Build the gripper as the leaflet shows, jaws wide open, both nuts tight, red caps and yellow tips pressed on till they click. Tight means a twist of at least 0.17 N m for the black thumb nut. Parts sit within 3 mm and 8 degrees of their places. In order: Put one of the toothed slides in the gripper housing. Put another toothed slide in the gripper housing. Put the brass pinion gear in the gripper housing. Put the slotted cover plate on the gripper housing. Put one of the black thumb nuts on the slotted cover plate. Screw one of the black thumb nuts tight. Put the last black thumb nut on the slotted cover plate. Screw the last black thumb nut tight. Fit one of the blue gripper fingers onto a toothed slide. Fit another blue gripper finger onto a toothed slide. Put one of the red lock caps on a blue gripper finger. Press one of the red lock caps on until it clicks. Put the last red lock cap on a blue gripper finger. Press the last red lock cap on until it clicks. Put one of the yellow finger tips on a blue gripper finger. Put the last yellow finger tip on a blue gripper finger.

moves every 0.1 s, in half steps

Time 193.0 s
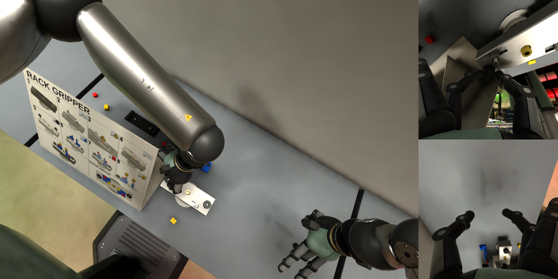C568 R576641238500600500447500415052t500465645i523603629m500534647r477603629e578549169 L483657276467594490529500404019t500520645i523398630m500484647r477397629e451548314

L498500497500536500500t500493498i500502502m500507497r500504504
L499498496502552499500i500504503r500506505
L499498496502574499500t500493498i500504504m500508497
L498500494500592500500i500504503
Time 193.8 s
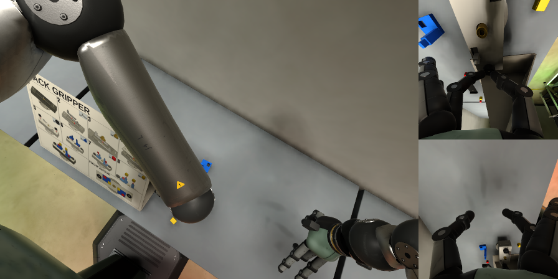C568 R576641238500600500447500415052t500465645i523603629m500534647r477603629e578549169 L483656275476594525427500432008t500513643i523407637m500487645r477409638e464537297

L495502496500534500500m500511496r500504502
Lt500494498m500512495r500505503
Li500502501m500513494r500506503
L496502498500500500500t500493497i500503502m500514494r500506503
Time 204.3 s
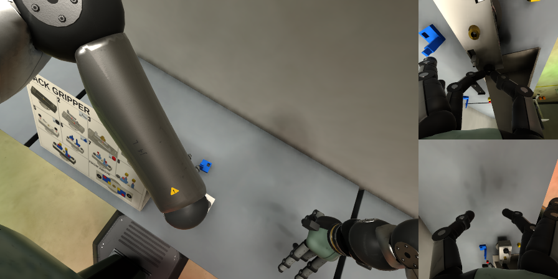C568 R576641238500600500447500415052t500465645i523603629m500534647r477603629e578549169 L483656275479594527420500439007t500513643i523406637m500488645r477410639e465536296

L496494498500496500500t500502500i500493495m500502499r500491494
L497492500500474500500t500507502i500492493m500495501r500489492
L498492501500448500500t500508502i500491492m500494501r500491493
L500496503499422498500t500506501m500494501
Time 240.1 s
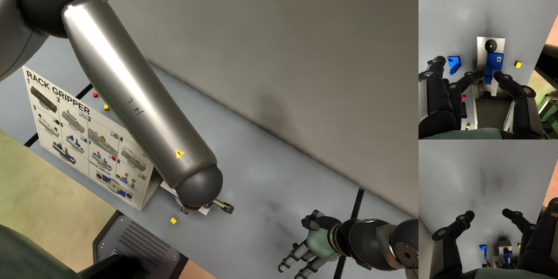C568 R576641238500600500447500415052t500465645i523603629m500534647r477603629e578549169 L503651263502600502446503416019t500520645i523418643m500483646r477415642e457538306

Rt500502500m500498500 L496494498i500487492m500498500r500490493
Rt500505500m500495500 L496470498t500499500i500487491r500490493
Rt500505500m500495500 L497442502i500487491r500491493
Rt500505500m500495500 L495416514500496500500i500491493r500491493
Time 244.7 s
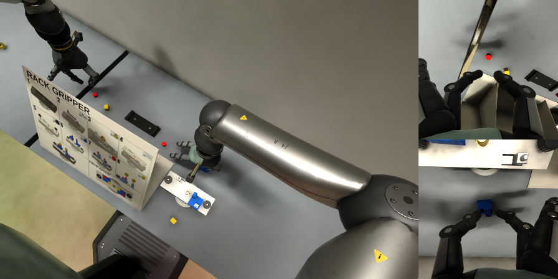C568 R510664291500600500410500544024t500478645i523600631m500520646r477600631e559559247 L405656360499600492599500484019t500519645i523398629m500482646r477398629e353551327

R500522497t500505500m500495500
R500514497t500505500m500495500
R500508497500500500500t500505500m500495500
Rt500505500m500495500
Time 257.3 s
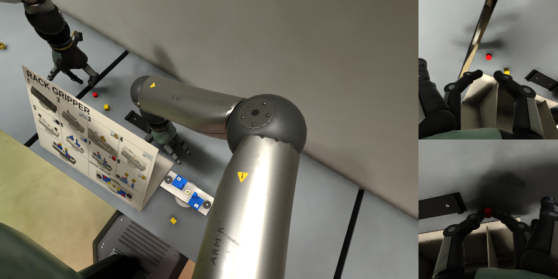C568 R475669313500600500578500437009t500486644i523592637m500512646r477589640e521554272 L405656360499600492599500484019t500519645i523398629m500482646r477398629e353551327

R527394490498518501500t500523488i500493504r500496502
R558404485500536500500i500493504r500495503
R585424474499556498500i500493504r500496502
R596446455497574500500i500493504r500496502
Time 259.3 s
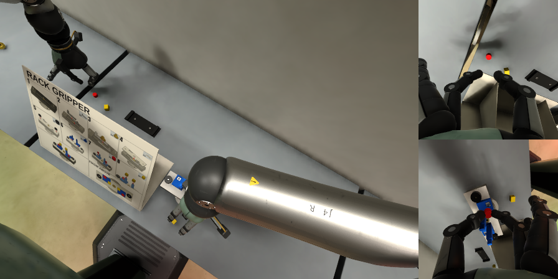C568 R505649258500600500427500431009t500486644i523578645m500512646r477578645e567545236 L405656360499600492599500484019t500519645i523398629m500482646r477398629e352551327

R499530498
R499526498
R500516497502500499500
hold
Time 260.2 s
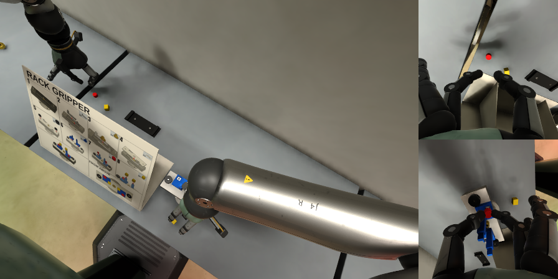C568 R505654258500600500427500431009t500486644i523578645m500512646r477578645e566549237 L405656360499600492599500484019t500519645i523398629m500482646r477398629e352551327

R500506497
R500508497
R500506497
R500506497
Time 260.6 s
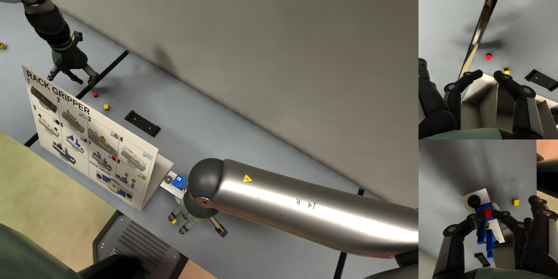C568 R505656258500600500427501431009t500486644i523578645m500512646r477578645e566551237 L405656360499600492599500484019t500519645i523398629m500482646r477398629e352551327

R500508497
R500506497
hold
hold
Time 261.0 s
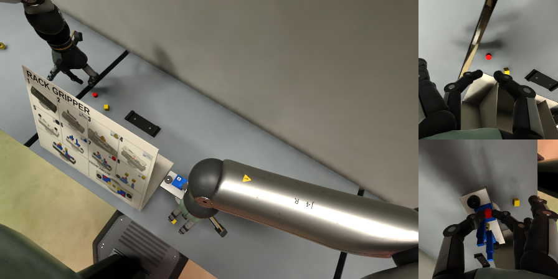C568 R505656258500600500428501431009t500486644i523578645m500512646r477578645e566551237 L405656360499600492599500484019t500519645i523398629m500482646r477398629e353551327

R500508497
R500512497
R499514496
R499516496
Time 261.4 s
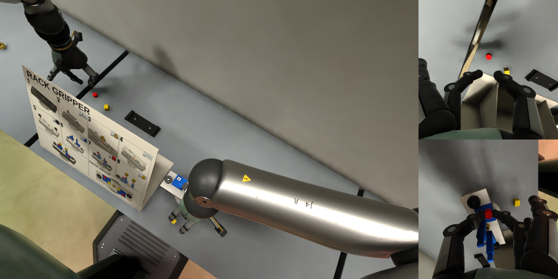C568 R505657258500600501428501431009t500486643i523578645m500512646r477578645e566552237 L405656360499600492599500484019t500519645i523398629m500482646r477398629e353551327

R499518496
R500520497
hold
R499520496
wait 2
R499522496
hold
R499524496
R499526496
Rm500464479
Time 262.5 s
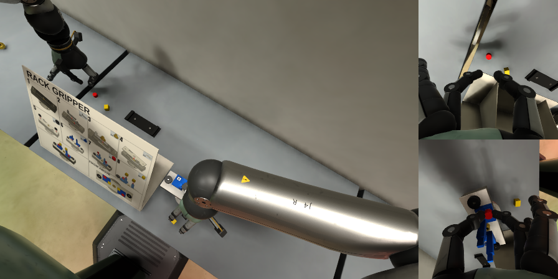C568 R505657258501600501428502431008t500486643i523578645m500513645r477578645e566552238 L405656360499600492599500484019t500519645i523398629m500482646r477398629e353551327

R499528496
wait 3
R499514496t500519492m500469484
R499502496t500517494m500472487
R499492496t500515494m500475488
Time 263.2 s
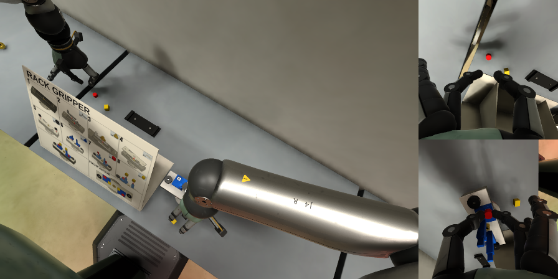C568 R505657258501600501428501431009t500486643i523578645m500513645r477578645e566552237 L405656360499600492599500484019t500519645i523398629m500482646r477398629e353551327

R499486496t500515494m500476489
R499488496t500511496i500499500m500481492r500499501
hold
hold
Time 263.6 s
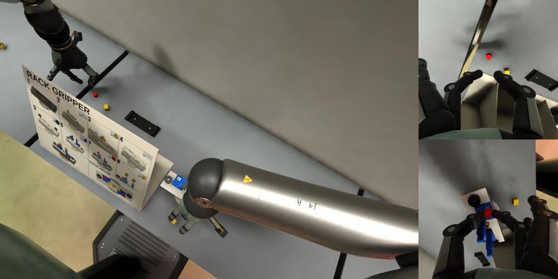C568 R505655258500600501427501431010t500485644i523577645m500513646r477577645e566550237 L405656360499600492599500484019t500519645i523398629m500482646r477398629e352551327

Rt500512495
hold
hold
hold
R500498497t500506498m500490497
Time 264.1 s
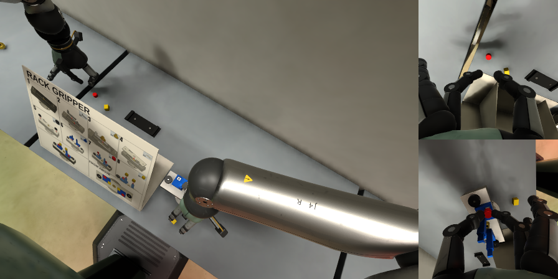C568 R505655258500600500427500431010t500485644i523577645m500513646r477577646e566550237 L405656360499600492599500484019t500519645i523398629m500482646r477398629e352551327

R500496497t500499500m500499500
Rm500500499
Rt500499500m500500499
Rt500499500m500500499
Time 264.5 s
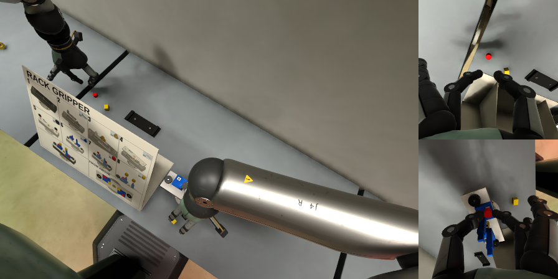C568 R505654258500600500427500431014t500483644i523577645m500514646r477577646e566550237 L405656360499600492599500484019t500519645i523398629m500482646r477398629e352551327

Rt500499500i500502499m500501500r500502499
Rt500497500m500503500
hold
Ri500506497r500506497
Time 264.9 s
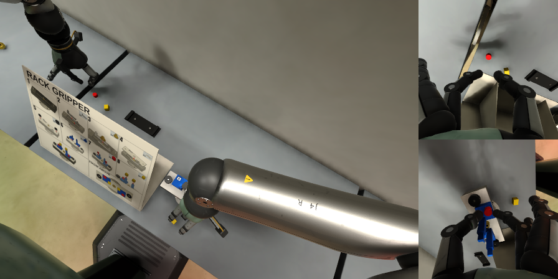C568 R505654258500600500427501431017t500481645i523578644m500516646r477578645e566550237 L405656360499600492599500484019t500519645i523398629m500482646r477398629e352551327

R500494497i500512494m500502500r500514492
R500488497498500501500i500518490r500514492e500488497
R500486497i500515490r500513491e502484496
R500486497i500511492r500512491
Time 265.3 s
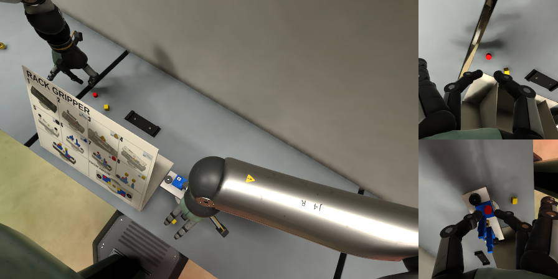C568 R505653258500600500427500431020t500480645i523594636m500518646r477591638e566548237 L405656360499600492599500484019t500519645i523398629m500482646r477398629e352551327

R500488497
R500492497t500499500r500506495
R500496497i500503497
Ri500502498
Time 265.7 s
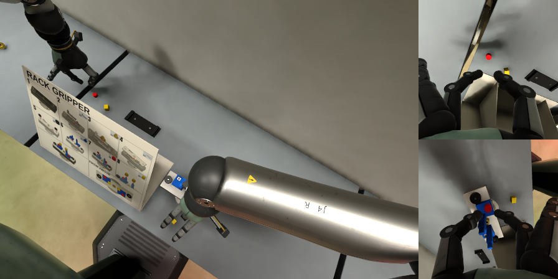C568 R505651258500600500427500431021t500480645i523601631m500519646r477601630e567547236 L405656360499600492599500484019t500519645i523398629m500482646r477398629e352551327

Ri500502498
Ri500504497
Rt500501500i500503497
Rt500504500i500502498m500496500
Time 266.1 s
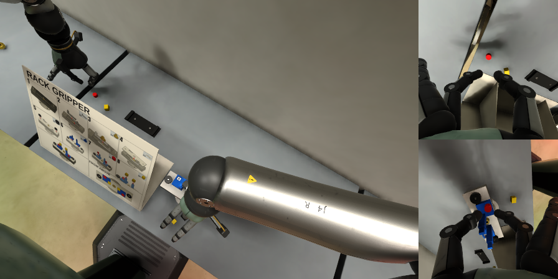C568 R505651258500600500427500431021t500480645i523602629m500518646r477602629e567547236 L405656360499600492599500484019t500519645i523398629m500482646r477398629e352551327

hold
Rt500504500
Rt500504500m500496500
Rt500504500
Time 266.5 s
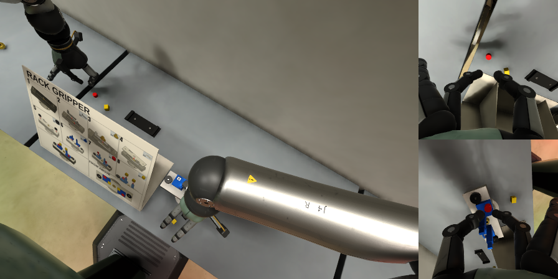C568 R505651258500600500427500431012t500484645i523603629m500514646r477602629e567547236 L405656360499600492599500484019t500519645i523398629m500482646r477398629e352551327

Rt500504500m500496500
Rt500504500m500496500
Rt500504500m500496500
Rt500504500m500496500
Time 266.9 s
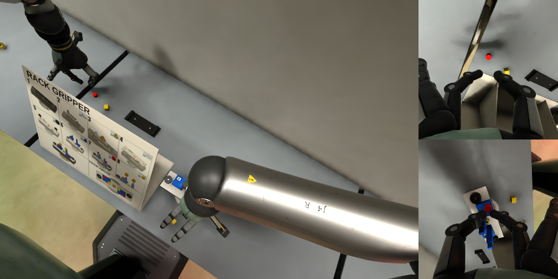C568 R505651258500600500427500431003t500489645i523603629m500509646r477602629e566547236 L405656360499600492599500484019t500519645i523398629m500482646r477398629e352551327

Rt500504500m500496500
Rt500504500m500496500
Rt500504500m500496500
Rt500503499i500499501m500495498r500499501
Rt500507497i500495505m500489495r500496504
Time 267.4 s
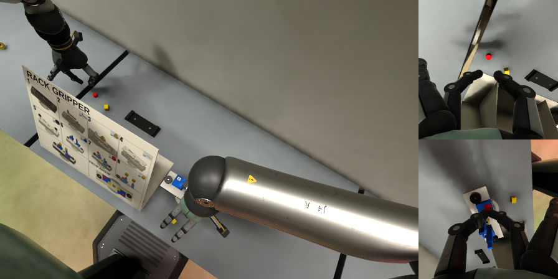C568 R505651258500600500427500431000t500492645i523602629m500506647r477602630e566547236 L405656360499600492599500484019t500519645i523398629m500482646r477398629e352551327

Rt500503499i500494505m500494498r500494505
Rt500503499i500494505m500495498r500494505
Ri500495504r500495504
Ri500495503r500495503
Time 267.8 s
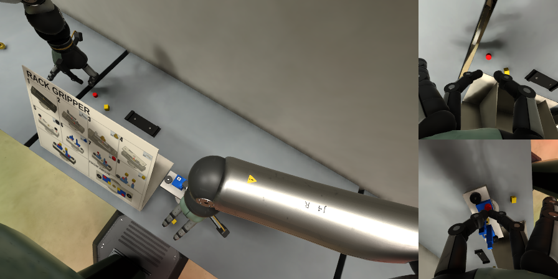C568 R505651258500600500427500431000t500492645i523596635m500506647r477596635e566547236 L405656360499600492599500484019t500519645i523398629m500482646r477398629e352551327

Ri500497502
R500502497t500503499i500497502r500497502
R500506497m500496498r500498501
R500508497i500498501
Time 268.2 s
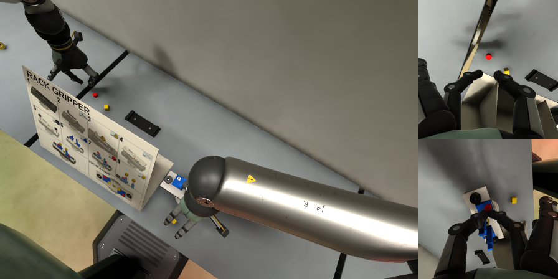C568 R505652258500600500427500431000t500492645i523592638m500506647r477591638e566547236 L405656360499600492599500484019t500519645i523398629m500482646r477398629e352551327

R500508497t500502498
R500508497
R500510497
R500510497
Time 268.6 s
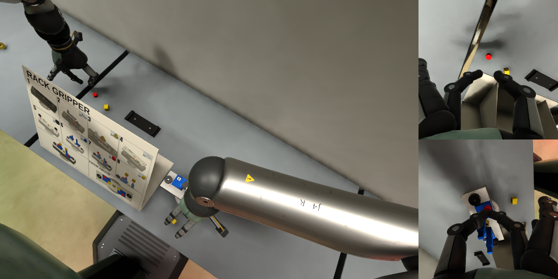C568 R505653258500600499427499431000t500491644i523591638m500505645r477590638e566549237 L405656360499600492599500484019t500519645i523398629m500482646r477398629e352551327

R500498497
R503496498
Rm500497499
hold
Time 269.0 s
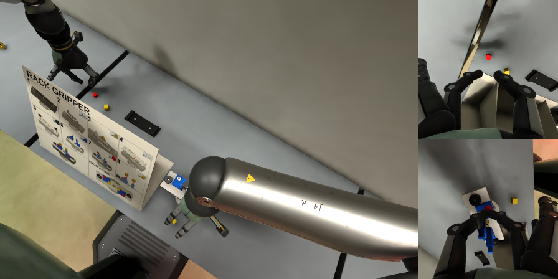C568 R505653258500600499427499431000t500491644i523591638m500506646r477590638e567549236 L405656360499600492599500484019t500519645i523398629m500482646r477398629e353551327

hold
hold
hold
R500500497
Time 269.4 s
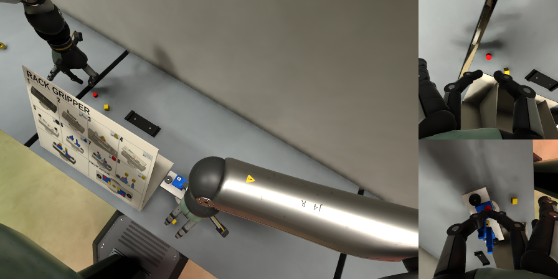C568 R505653258500600500427500431000t500491644i523591638m500506646r477590638e567549236 L405656360499600492599500484019t500519645i523398629m500482646r477398629e352551327

R500502497
R500506497
R500508497
R502510499t500502499
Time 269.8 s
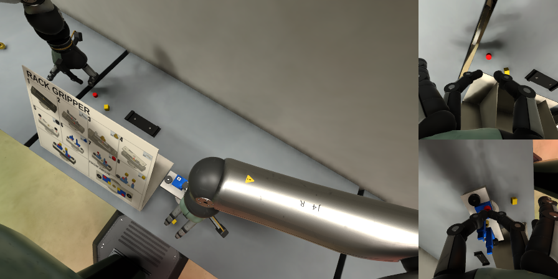C568 R505653258500600500428500431000t500491644i523591638m500505645r477590638e567549237 L405656360499600492599500484019t500519645i523398629m500482646r477398629e353551327

R502512499t500505498i500501500m500493498r500501500
R502514499t500509496i500497502m500487494r500498502
R503514498t500510496i500493504m500486494r500495503
R503518498i500493504r500493504
